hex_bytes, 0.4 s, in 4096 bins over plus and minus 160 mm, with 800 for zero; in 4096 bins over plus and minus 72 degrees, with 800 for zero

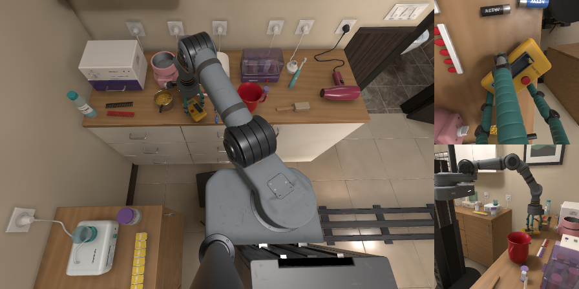R -132 861 594, -2 100 0, 61 1 -79, 88. Base. Camera 903, 0 92 40, 100 0 0

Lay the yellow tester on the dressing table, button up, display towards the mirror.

86B7628547FD804B61682800800800
